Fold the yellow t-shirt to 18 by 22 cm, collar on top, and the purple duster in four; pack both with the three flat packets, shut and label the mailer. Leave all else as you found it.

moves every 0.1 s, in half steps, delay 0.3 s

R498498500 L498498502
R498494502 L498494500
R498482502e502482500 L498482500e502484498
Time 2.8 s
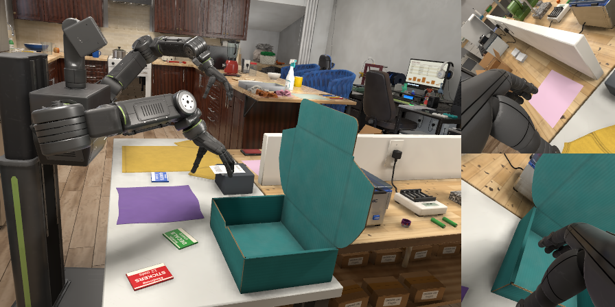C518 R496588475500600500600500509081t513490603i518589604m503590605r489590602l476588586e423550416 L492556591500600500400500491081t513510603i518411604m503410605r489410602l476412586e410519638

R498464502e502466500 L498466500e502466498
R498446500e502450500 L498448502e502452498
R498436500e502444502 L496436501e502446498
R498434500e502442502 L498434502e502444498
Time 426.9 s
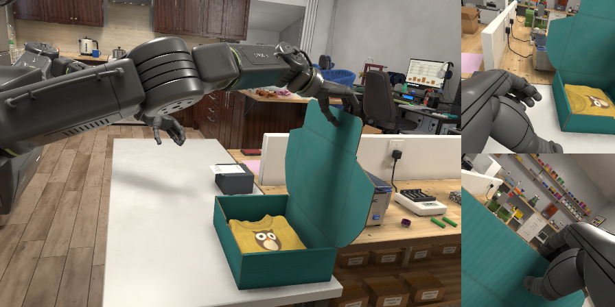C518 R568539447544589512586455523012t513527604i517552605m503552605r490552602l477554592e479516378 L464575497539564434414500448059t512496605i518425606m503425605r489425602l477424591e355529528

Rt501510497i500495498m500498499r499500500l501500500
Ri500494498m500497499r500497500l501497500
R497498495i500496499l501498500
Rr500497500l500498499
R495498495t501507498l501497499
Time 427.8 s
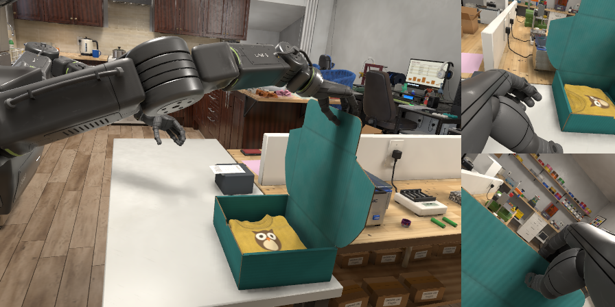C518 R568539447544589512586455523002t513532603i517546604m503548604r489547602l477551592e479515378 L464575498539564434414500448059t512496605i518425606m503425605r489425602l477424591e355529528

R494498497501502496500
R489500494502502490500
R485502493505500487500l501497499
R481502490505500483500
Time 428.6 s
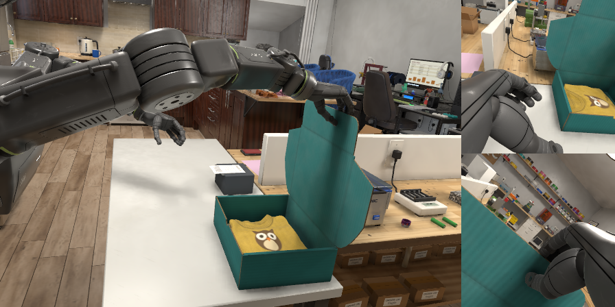C518 R566539446551585513582448522002t513533603i518546604m503548604r489547602l477551592e480513374 L463575497539564434414500448059t512496605i518425606m503425605r489425602l477424591e355529528

R483510493506502481500l501497499
R485512493506502481500
R485514493506502481500
R485516493506500481500l501497499
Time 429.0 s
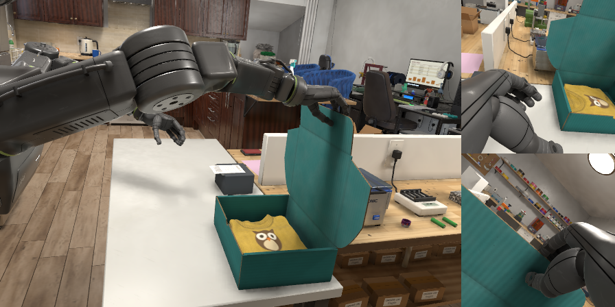C518 R563539445559579515577439521001t513533603i518547604m503548604r489547602l476552592e481513369 L463575497540564434414500448059t512496605i518425606m503425605r489425602l477424591e355529528

R487518495506500481500t501506498
R489520494505500483500r501497499
R489522494505502483500i499495499m500499500l501497499
R491522496505502483500
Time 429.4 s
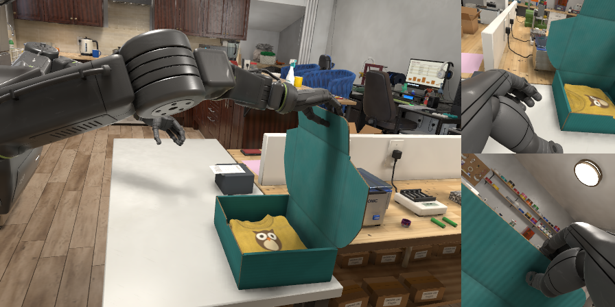C518 R561540445567572517569430519001t513534603i518547604m503548604r489547602l476553592e482514365 L463575497540564434414500448059t512496605i518425606m503425605r489425602l477424591e355529528

R491524496506502481500
R493526495508500481500t501504499i500493498l500498500
R493526495508500481500
R493526495506500481500e506520503
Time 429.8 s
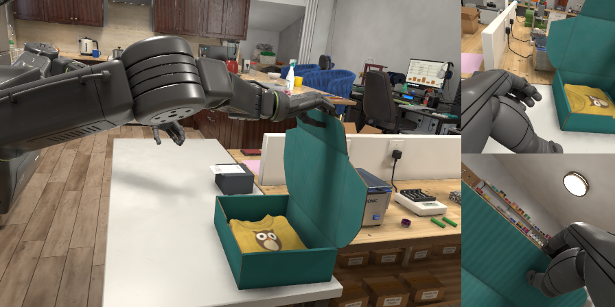C518 R559541444574564519562423517000t513535602i517548605m503548604r490548603l477554592e483516363 L463575497540564434414500448059t512496605i518425606m503425605r489425602l477424591e355529528

R494524497505500485500e504516503
hold
hold
hold
